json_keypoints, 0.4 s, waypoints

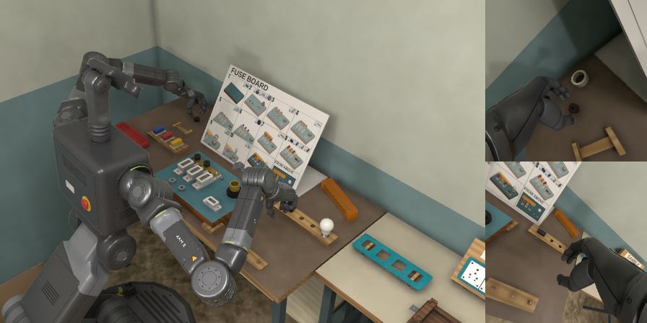R 360 -416 171, 0 0 -100, 100 0 0, 31, tips 15 24 124, 23 69 125, 6 70 125, -10 40 66, -22 39 60. L 633 337 45, 0 0 -100, -100 -1 0, 35, tips 15 -22 124, 24 -72 125, 7 -72 125, -10 -40 66, -21 -39 59. Base. Camera -507 -1193 1272, 53 58 -62, 74 -67 1
{"right": {"points": [359.4, -415.9, 291.2, 334.3, -415.7, 171.2, 385.2, -415.9, 171.3], "thumb": [14.8, 23.9, 124.2], "index": [23.4, 69.4, 125.0], "middle": [6.2, 70.3, 125.1], "ring": [-10.3, 39.9, 65.9], "little": [-21.7, 38.7, 59.9]}, "left": {"points": [633.0, 337.2, 164.8, 605.6, 336.9, 44.8, 660.3, 337.5, 44.8], "thumb": [15.1, -22.3, 124.0], "index": [24.1, -72.0, 125.4], "middle": [6.7, -72.0, 124.9], "ring": [-9.7, -40.1, 66.0], "little": [-21.5, -39.5, 59.4]}, "base": [0.0, 0.0, 0.000]}

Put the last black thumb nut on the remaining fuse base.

{"right": {"points": [359.5, -415.8, 291.3, 334.3, -415.6, 171.2, 385.3, -415.8, 171.3], "thumb": [15.0, 24.0, 124.2], "middle": [6.2, 70.8, 124.8], "ring": [-10.4, 39.9, 65.8], "little": [-21.4, 38.6, 60.0]}, "left": {"points": [630.0, 337.8, 141.4, 607.3, 337.1, 21.4, 653.6, 337.2, 21.5], "thumb": [15.1, -26.3, 124.0], "index": [24.1, -67.0, 125.4], "middle": [6.7, -68.0, 124.9], "ring": [-9.8, -40.1, 66.1], "little": [-21.2, -39.3, 58.8]}, "base": [-0.1, -0.1, 0.000]}
